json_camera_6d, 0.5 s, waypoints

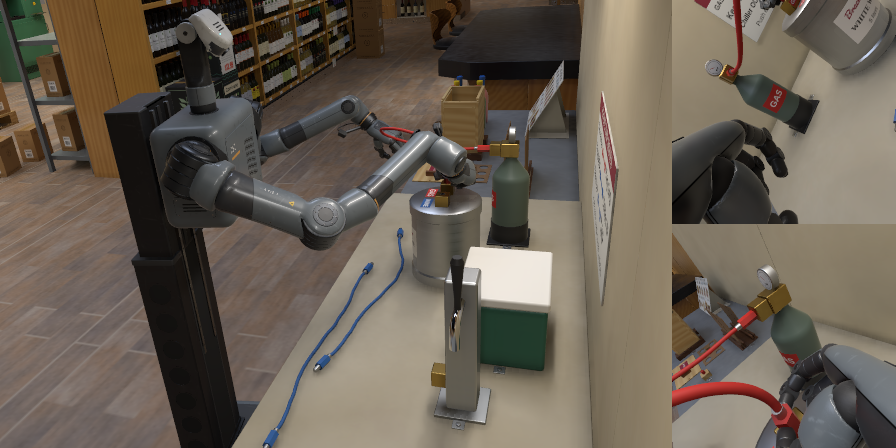R 294 -125 1638, -32 22 92, 95 2 33, 2, tips 15 31 107, 25 56 109, 6 44 65, -14 43 56. L 193 -211 2008, 40 74 54, -73 -10 68, 18, tips 17 -22 108, 26 -70 109, 6 -44 75, -13 -40 66. Base. Camera 872, -9 -90 -42
{"right": {"position": [0.294, -0.125, 1.638], "rotation": [-0.051, -0.975, 0.215, 0.945, 0.023, 0.325], "gripper": 0.002, "thumb": [0.015, 0.031, 0.107], "index": [0.025, 0.056, 0.109], "middle": [0.006, 0.044, 0.065], "ring": [-0.014, 0.043, 0.056]}, "left": {"position": [0.193, -0.211, 2.008], "rotation": [-0.559, 0.664, -0.496, -0.725, -0.102, 0.681], "gripper": 0.018, "thumb": [0.017, -0.022, 0.108], "index": [0.026, -0.070, 0.109], "middle": [0.006, -0.044, 0.075], "ring": [-0.013, -0.040, 0.066]}, "base": [0.000, 0.000, 0.000]}

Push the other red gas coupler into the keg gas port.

{"right": {"position": [0.294, -0.125, 1.638], "rotation": [-0.055, -0.976, 0.212, 0.946, 0.017, 0.323], "gripper": 0.000, "thumb": [0.021, 0.053, 0.096], "index": [0.024, 0.037, 0.095], "middle": [0.006, 0.045, 0.064], "ring": [-0.013, 0.043, 0.056]}, "left": {"position": [0.193, -0.211, 2.009], "rotation": [-0.566, 0.662, -0.492, -0.719, -0.104, 0.687], "gripper": 0.019, "thumb": [0.017, -0.022, 0.108], "index": [0.026, -0.071, 0.110], "middle": [0.006, -0.044, 0.074], "ring": [-0.013, -0.040, 0.067]}, "base": [0.000, 0.000, 0.000]}
